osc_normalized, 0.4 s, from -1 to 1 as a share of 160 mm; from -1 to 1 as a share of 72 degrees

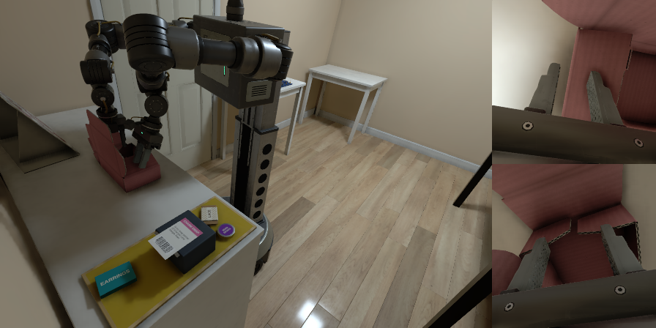R 515 -114 872, 1 1 -100, -100 -10 -1, 59. L 477 97 905, 42 7 -91, 16 -99 0, 32. Base. Camera 639 868 1407, -53 -64 -55, -80 59 9

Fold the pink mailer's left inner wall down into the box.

[0.003, -0.002, 0.004, 0.000, 0.000, 0.000, -0.08, 0.090, -0.013, -0.301, 0.010, -0.063, -0.003, 0.41, 0.000, 0.000, 0.000]
